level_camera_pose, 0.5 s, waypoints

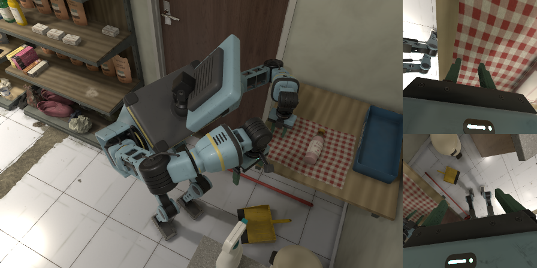R 167 909 593, 0 100 0, -77 0 -64, 110. L 359 1102 934, 0 100 0, 88 0 -48, 40. Base. Camera 1137, 0 77 64, 100 0 0
R542727398500600500423500436110 L590775483500600500588500452040 B500500500

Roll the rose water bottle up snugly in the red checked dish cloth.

L589781484500600501587501451040
